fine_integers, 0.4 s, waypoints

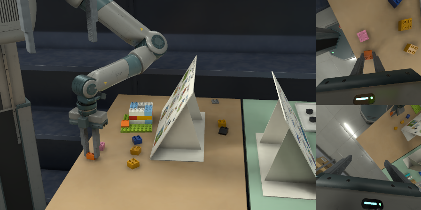R 714 -5 1376, 0 0 -100, 0 100 0, 128. L 322 202 842, 0 0 -100, 82 57 0, 31. Base. Camera 1545 -321 1604, -76 51 -40, 56 83 -2
71353,-529,137565,-12,-31397,29,12800,32237,20240,84235,14627,27783,-16,3063,0,0,0

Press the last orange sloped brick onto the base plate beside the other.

71304,-478,137521,-12,-31408,13,12800,28972,26100,88235,13265,28450,-39,2081,-7,66,-7
